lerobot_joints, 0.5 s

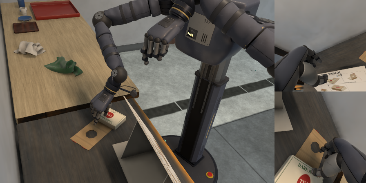R joints 65 42 -104 104 21 -62 74, 511 -178 839, 1 -21 -98, 98 21 -3, 34, tips 16 13 125, 15 82 129, 7 43 73, -10 40 64, -21 39 58. L joints 99 35 -68 114 70 -99 69, 509 88 1267, 5 -2 -100, -100 7 -5, 24, tips 15 -19 124, 16 -72 125, 6 -44 74, -10 -40 67, -22 -39 60. Torso joints 787. Camera 1034 526 1639, -59 -55 -59, -72 69 7
{"right_j1.pos": 64.6, "right_j2.pos": 41.9, "right_j3.pos": -104.4, "right_j4.pos": 104.4, "right_j5.pos": 20.5, "right_j6.pos": -62.1, "right_j7.pos": 73.6, "right_grip.pos": 36, "right_thumb_x.pos": 15.6, "right_thumb_y.pos": 13.3, "right_thumb_z.pos": 125.5, "right_index_x.pos": 15.5, "right_index_y.pos": 81.8, "right_index_z.pos": 128.8, "right_middle_x.pos": 6.5, "right_middle_y.pos": 43.2, "right_middle_z.pos": 72.9, "right_ring_x.pos": -10.0, "right_ring_y.pos": 39.7, "right_ring_z.pos": 64.4, "right_little_x.pos": -21.2, "right_little_y.pos": 38.7, "right_little_z.pos": 58.2, "left_j1.pos": 99.1, "left_j2.pos": 35.3, "left_j3.pos": -68.2, "left_j4.pos": 114.2, "left_j5.pos": 69.5, "left_j6.pos": -98.9, "left_j7.pos": 69.3, "left_grip.pos": 25, "left_thumb_x.pos": 15.3, "left_thumb_y.pos": -19.3, "left_thumb_z.pos": 124.4, "left_index_x.pos": 15.6, "left_index_y.pos": -72.2, "left_index_z.pos": 125.2, "left_middle_x.pos": 6.4, "left_middle_y.pos": -43.5, "left_middle_z.pos": 74.0, "left_ring_x.pos": -10.2, "left_ring_y.pos": -39.7, "left_ring_z.pos": 66.6, "left_little_x.pos": -21.8, "left_little_y.pos": -39.1, "left_little_z.pos": 60.2, "t1.pos": 787.1}

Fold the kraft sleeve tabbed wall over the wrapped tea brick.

{"right_j1.pos": 64.4, "right_j2.pos": 41.9, "right_j3.pos": -104.4, "right_j4.pos": 104.5, "right_j5.pos": 20.1, "right_j6.pos": -62.1, "right_j7.pos": 73.8, "right_grip.pos": 31, "right_thumb_x.pos": 16.1, "right_thumb_y.pos": 17.0, "right_thumb_z.pos": 107.0, "right_index_x.pos": 16.2, "right_index_y.pos": 77.9, "right_index_z.pos": 107.4, "right_middle_x.pos": 6.5, "right_middle_y.pos": 43.5, "right_middle_z.pos": 74.5, "right_ring_x.pos": -10.0, "right_ring_y.pos": 40.0, "right_ring_z.pos": 65.7, "right_little_x.pos": -20.9, "right_little_y.pos": 38.7, "right_little_z.pos": 59.7, "left_j1.pos": 99.2, "left_j2.pos": 35.3, "left_j3.pos": -68.2, "left_j4.pos": 114.1, "left_j5.pos": 69.6, "left_j6.pos": -99.0, "left_j7.pos": 69.2, "left_grip.pos": 17, "left_thumb_x.pos": 15.2, "left_thumb_y.pos": -23.6, "left_thumb_z.pos": 124.4, "left_index_x.pos": 14.5, "left_index_y.pos": -70.0, "left_index_z.pos": 125.3, "left_middle_x.pos": 6.1, "left_middle_y.pos": -43.6, "left_middle_z.pos": 73.9, "left_ring_x.pos": -10.2, "left_ring_y.pos": -40.7, "left_ring_z.pos": 65.6, "left_little_x.pos": -21.6, "left_little_y.pos": -39.1, "left_little_z.pos": 60.0, "t1.pos": 787.2}
